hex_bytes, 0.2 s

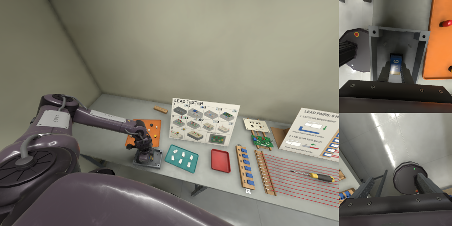R 445 597 -176, 0 100 0, -49 0 -87, 110. L -134 726 263, 0 100 0, 14 0 99, 25. Base. Head 23 49. Camera 758, 0 75 66, 100 0 0

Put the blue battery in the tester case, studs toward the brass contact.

80080080080080080000080280080C800800800D8F800800800800800
